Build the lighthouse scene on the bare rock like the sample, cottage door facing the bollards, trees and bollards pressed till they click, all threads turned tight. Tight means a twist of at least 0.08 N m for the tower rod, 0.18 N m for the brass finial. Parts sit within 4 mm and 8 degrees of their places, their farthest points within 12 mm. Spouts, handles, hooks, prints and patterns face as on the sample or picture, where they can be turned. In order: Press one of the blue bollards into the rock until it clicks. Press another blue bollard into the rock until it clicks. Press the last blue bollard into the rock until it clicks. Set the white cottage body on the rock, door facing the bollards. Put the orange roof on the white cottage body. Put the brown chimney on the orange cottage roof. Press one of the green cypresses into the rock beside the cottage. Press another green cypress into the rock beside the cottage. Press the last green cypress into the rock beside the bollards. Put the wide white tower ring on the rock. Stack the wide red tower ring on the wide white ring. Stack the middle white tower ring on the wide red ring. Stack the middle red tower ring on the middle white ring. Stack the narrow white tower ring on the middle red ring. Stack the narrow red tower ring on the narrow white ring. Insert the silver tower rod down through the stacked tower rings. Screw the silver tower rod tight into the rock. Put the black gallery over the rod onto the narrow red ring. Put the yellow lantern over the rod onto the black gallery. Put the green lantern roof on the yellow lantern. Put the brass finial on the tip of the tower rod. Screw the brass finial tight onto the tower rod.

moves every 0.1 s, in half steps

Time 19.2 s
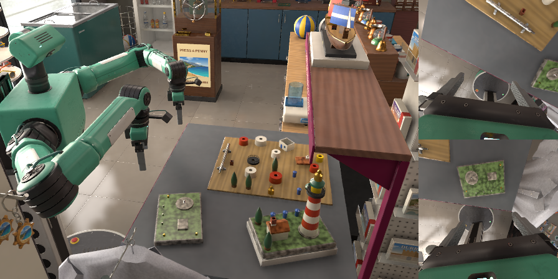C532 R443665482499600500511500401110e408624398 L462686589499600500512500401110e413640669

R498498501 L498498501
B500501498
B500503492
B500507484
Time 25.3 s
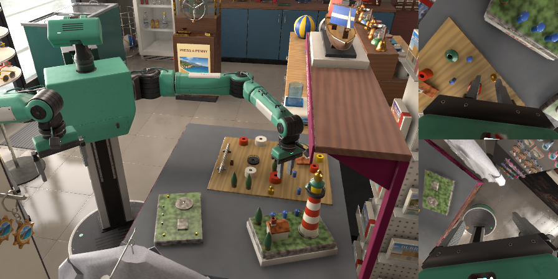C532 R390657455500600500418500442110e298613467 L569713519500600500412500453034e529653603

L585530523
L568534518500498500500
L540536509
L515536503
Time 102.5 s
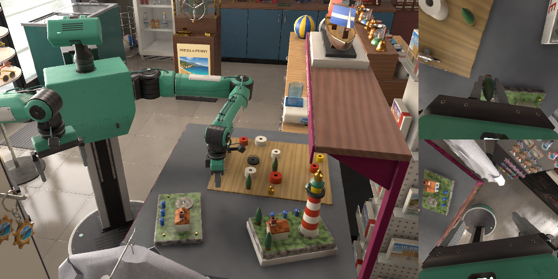C532 R389657455500600500418500442110e297613467 L500718513500600501497501400024e529657602

L428470426
L429470425
L429470425497502499500
L430470427
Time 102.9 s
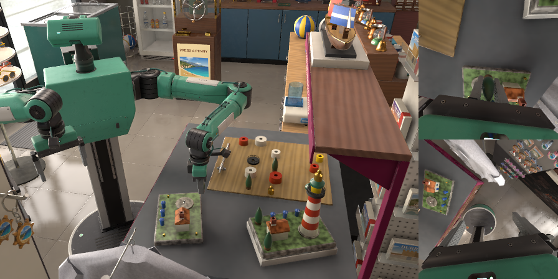C532 R389657455500600500418500442110e297613467 L485712497500600500497500400024e525655581

L430468427e466486404
L430468427
L429472425
L429482425
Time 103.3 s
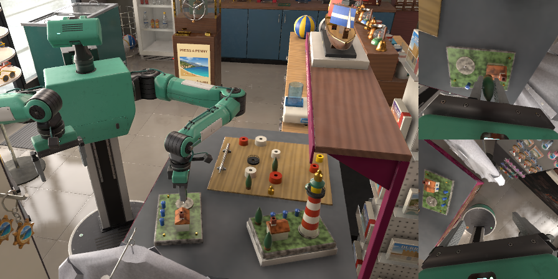C532 R389657455500600500418500442110e297613467 L470706480500600500497500400024e517653561

L432494426
L441518437e449506428
L452544449
L468564468
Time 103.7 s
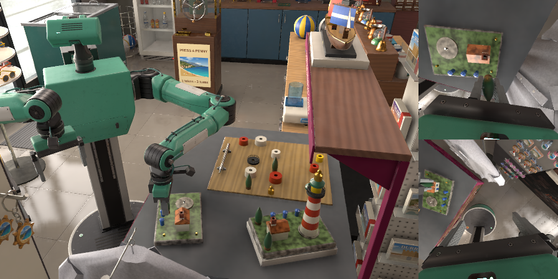C532 R389657455500600500418500442110e297613467 L457710466500600500497500400024e506654546

L483574482
L493564492
L497548499
L499526503
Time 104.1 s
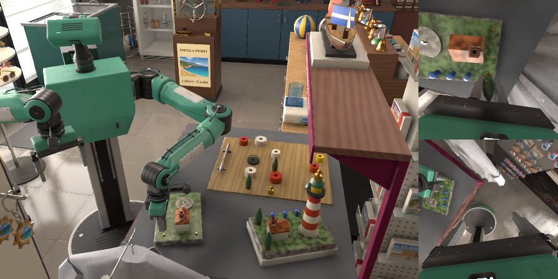C532 R389657455500600500418500442110e297613467 L454724463500600500497500400024e503662543

hold
hold
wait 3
L502498503
hold
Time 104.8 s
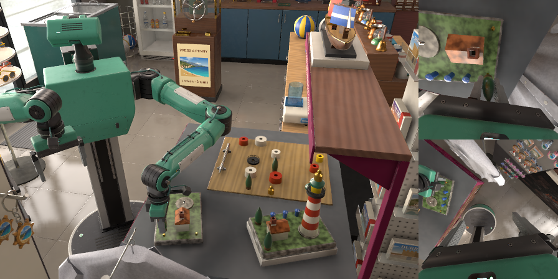C532 R389657455500600500418500442110e297613467 L455725463500600500497500400024e503662543

L502498503
hold
hold
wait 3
L497508502
